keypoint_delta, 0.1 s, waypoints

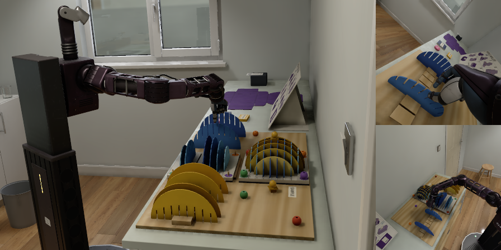R 92 536 1782, 0 100 0, 22 0 97, 3, tips 18 27 105, 18 51 105, 5 33 54, -8 32 49, -18 32 46. Base. Camera 683, -2 30 95, 100 6 0

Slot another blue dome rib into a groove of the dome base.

R500515500501501503499501494t500500500i501500500m500500500r500500500l500500500 B500500501
